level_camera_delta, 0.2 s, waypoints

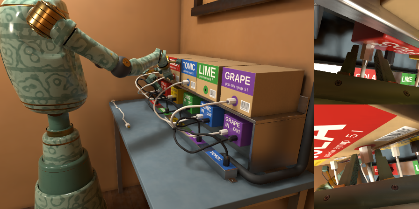R 81 213 1324, 33 61 72, 21 70 -68, 31. L 15 346 1542, 61 77 -18, 28 -42 -86, 31. Base. Camera 1253, 0 28 96, 100 1 0

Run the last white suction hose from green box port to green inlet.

R500501499500500500500 L500500500500500500500
